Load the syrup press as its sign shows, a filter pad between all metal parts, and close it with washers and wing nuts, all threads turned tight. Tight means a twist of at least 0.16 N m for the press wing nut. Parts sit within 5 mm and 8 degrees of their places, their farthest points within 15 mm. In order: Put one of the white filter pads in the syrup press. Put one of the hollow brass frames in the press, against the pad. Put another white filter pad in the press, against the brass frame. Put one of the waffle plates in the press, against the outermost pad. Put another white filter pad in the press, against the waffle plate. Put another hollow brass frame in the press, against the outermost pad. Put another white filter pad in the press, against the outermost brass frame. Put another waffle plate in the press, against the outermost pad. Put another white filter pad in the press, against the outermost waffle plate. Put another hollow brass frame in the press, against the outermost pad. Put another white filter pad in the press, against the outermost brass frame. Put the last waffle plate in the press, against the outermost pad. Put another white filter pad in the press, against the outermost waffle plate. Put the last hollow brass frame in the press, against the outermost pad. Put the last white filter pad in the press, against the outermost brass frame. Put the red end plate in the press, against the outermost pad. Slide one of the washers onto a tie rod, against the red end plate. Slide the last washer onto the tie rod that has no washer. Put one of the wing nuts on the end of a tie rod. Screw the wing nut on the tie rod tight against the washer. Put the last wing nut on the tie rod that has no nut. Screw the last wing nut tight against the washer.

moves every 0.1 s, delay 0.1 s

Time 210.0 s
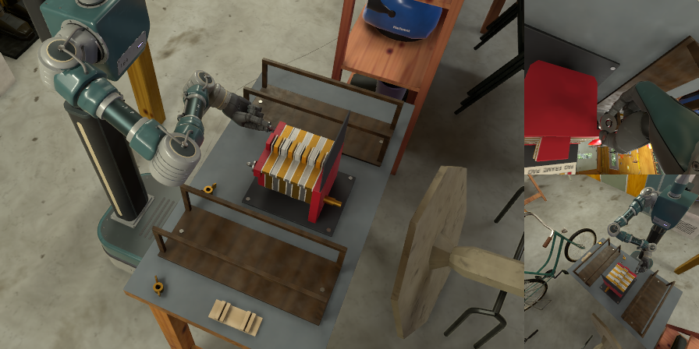C555 R504773483589499455519591536015t515526624i515567625m506545563r490543555l478542551e448729422

R504500499
R505499499
R505499499
R504500499
R504500499
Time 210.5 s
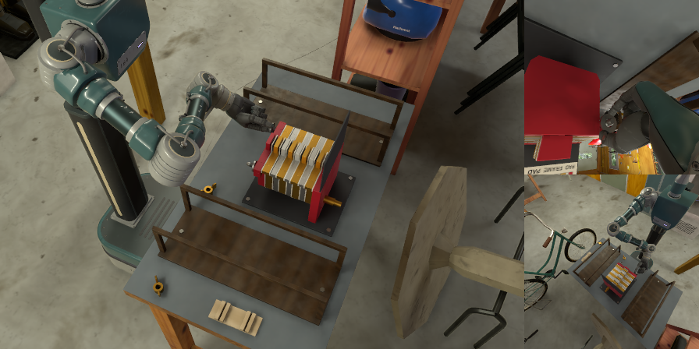C555 R507773482589499455519591536015t515526624i515567625m506545563r490543555l478542551e448728421

R503500499e501496499
hold
R500500502
hold
hold
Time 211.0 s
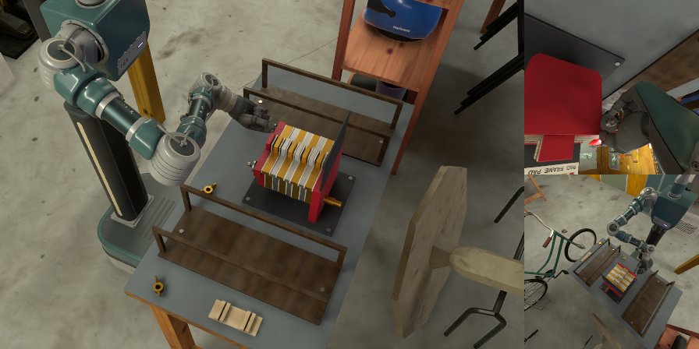C555 R509773481589499455520591536015t515526624i515567625m506545563r490543555l478542551e448727420

Rt500509497i501492498
Rt500502500i500498500
Rt500499500i500501500
Rt500498500i500501500
Rt500498500i500501500
Rt500498500i500502500
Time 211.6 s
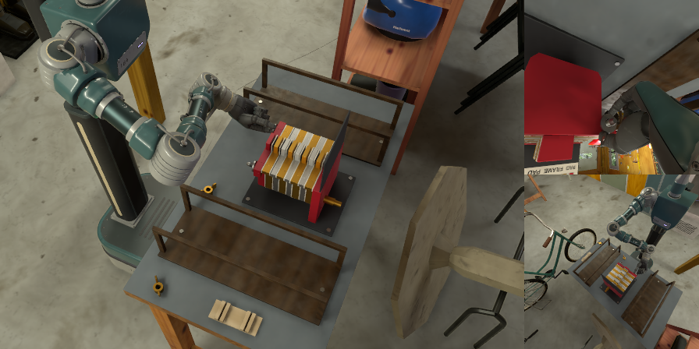C555 R509773481589499455519591536018t515524625i515569625m506545563r490543555l478542551e448727421

Rt500493500i500507500m500499503r500499502l500499501
Rt500489500i500512500m500500506r500498506l501497503
Rt500485500i500516500m500500506r500499504l500498504
Rt500488500m500500506r500497504l501499506
Rm500499505r500499505l501499505
